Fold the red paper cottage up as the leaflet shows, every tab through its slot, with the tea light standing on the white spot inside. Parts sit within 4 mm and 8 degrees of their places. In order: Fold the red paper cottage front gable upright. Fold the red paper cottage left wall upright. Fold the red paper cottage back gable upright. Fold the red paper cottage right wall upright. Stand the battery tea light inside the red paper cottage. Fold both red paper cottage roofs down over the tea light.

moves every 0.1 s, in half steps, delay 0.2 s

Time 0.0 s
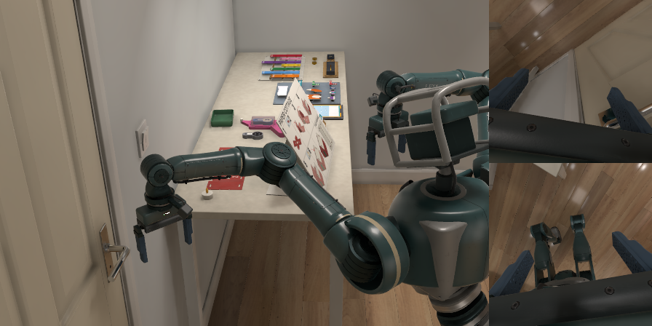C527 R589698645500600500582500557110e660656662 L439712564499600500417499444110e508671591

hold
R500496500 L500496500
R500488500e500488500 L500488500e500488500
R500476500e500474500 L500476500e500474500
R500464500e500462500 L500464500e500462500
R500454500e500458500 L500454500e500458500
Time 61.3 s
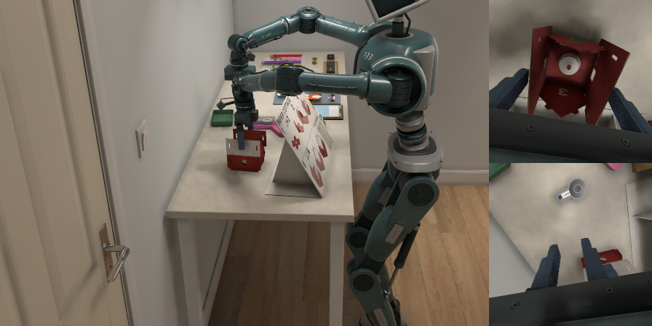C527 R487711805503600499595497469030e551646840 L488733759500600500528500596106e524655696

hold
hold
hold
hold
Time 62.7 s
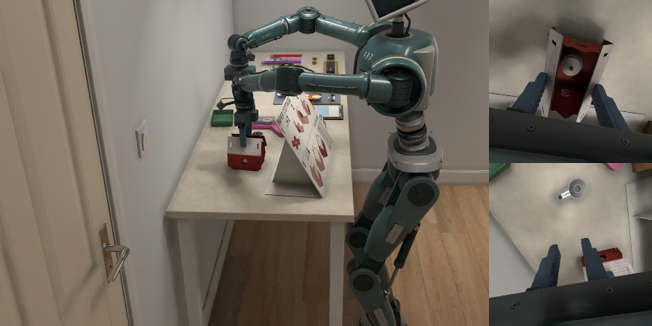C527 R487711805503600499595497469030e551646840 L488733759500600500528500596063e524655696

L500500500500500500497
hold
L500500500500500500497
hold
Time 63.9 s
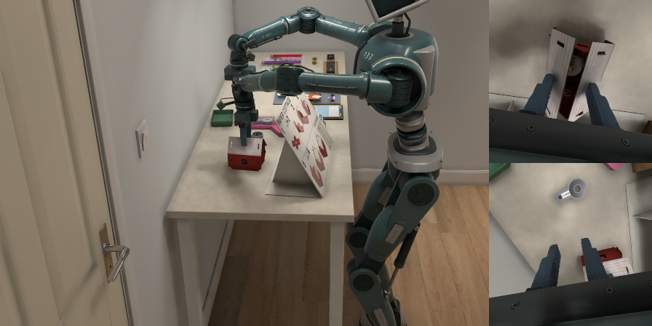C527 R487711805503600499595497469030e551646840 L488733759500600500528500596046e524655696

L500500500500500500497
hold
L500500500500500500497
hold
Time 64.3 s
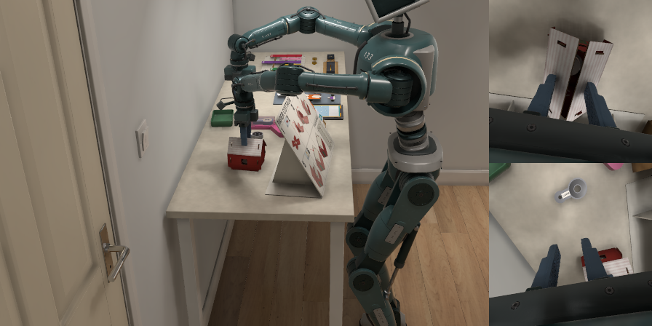C527 R487711805503600499595497469030e551646840 L488733759500600500528500596041e524655696

L500500500500500500497
hold
L500500500500500500497
hold
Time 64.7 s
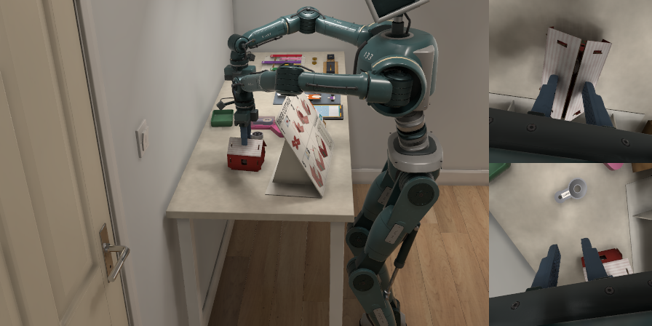C527 R487711805503600499595497469030e551646840 L488733759500600500528500596035e524655696

hold
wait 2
L500502500500500500493
hold
hold
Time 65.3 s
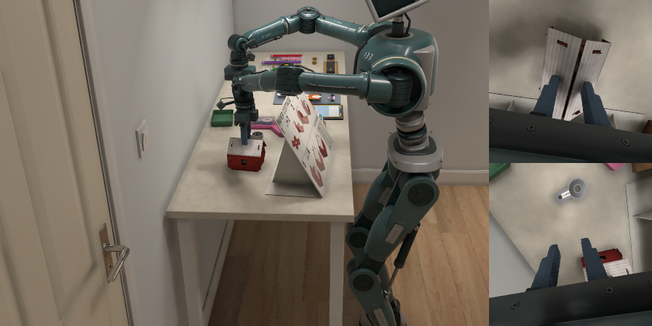C527 R487711805503600499595497469030e551646840 L488733759500600500528500596029e524655696

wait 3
L500504500500500500534
hold
hold
L500500500
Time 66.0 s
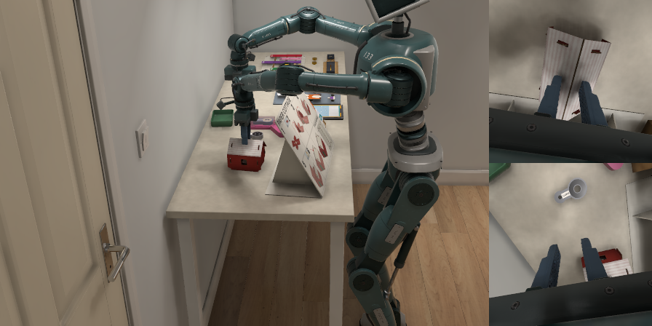C527 R487711805503600499595497469030e551646840 L488733759500600500528500596035e524655696

hold
hold
hold
hold
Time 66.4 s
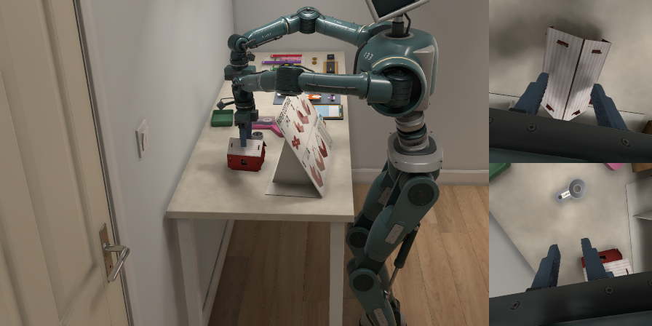C527 R487711805503600499595497469030e551646840 L488733759500600500528500596060e524655696

L500492500
L500478500
L500456500
L498432500
L500418500e506454492
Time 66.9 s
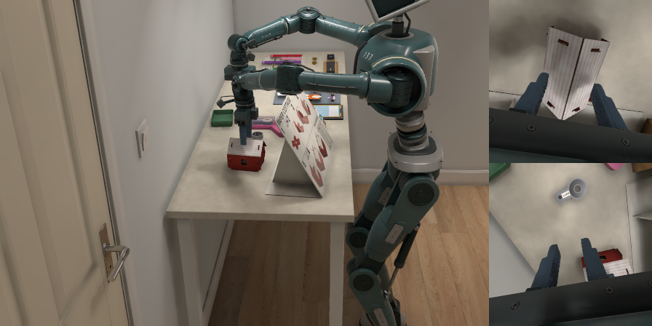C527 R487711805503600499595497469030e551646840 L488728759500600500528500596060e524653695

L500410500e509450494
L500418500e508458498
L500434500e508468498
L500458500
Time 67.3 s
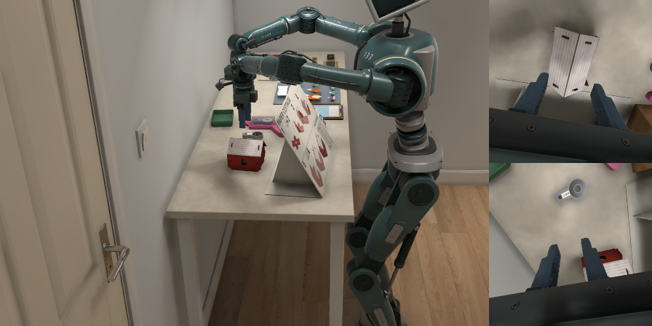C527 R487711805503600499595497469030e551646840 L488711759500600500528500596060e525644694

hold
hold
L500500500
L500500500
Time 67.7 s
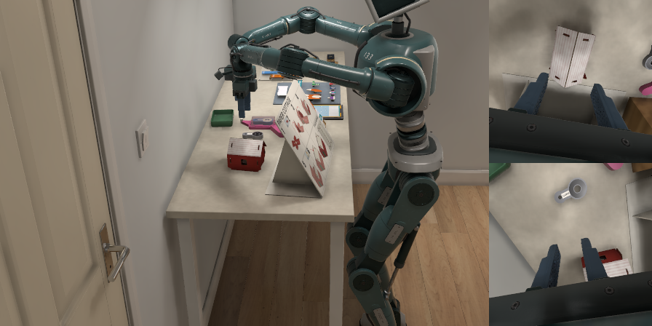C527 R487711805503600499595497469030e551646840 L488705758500600500528500596060e526641694

hold
hold
hold
R500498500
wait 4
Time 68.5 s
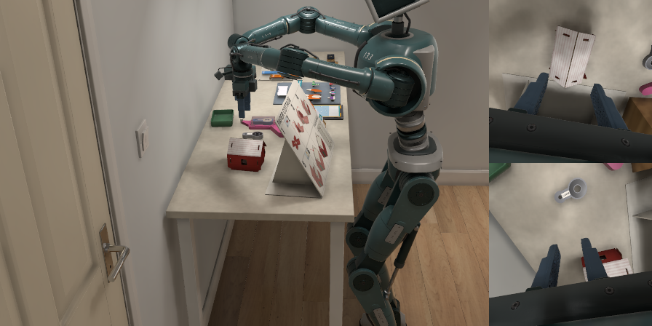C527 R487710805503600499595497469030e551646840 L488705758500600500528500596060e526641694

hold
hold
hold
hold
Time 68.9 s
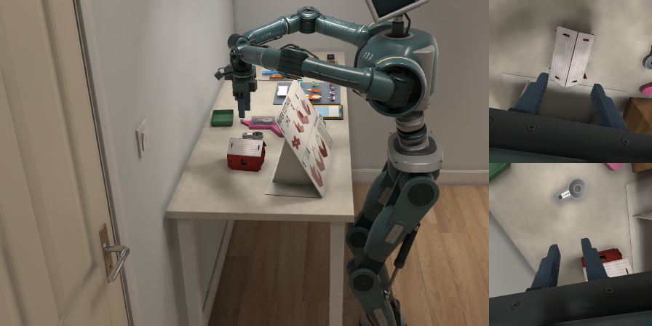C527 R487710805503600499595497469030e551646840 L488705759500600500528500596060e526641694

hold
hold
hold
hold
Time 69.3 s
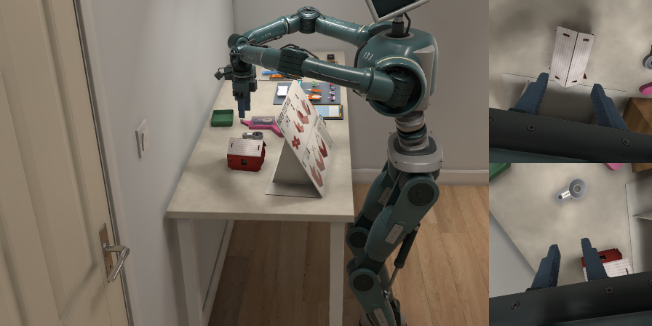C527 R487710805503600499595497469030e551646840 L488705759500600500528500596060e526641694

done
